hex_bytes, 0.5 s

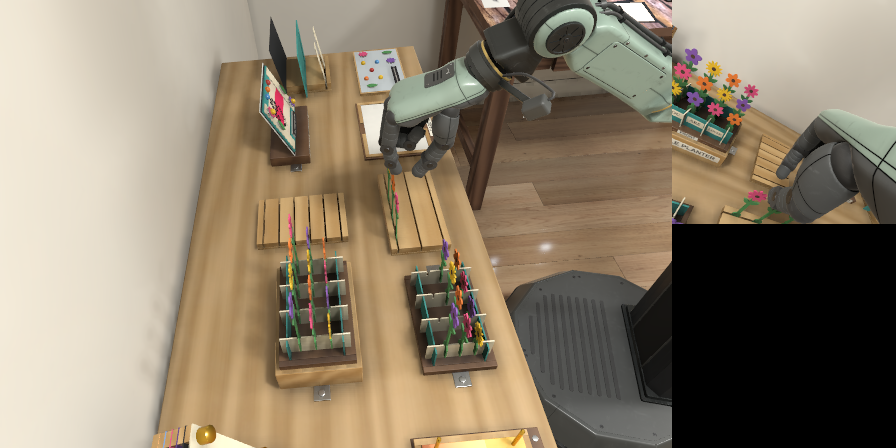R 80 469 519, -12 99 0, -98 -12 14, 4, tips 20 40 149, 21 73 150, 8 52 89, -14 48 79. Base. Camera 658, -4 75 66, 100 6 0

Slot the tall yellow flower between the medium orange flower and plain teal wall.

3CC9409CC80E8137F7F76800800800800800800800800800800800800800800800
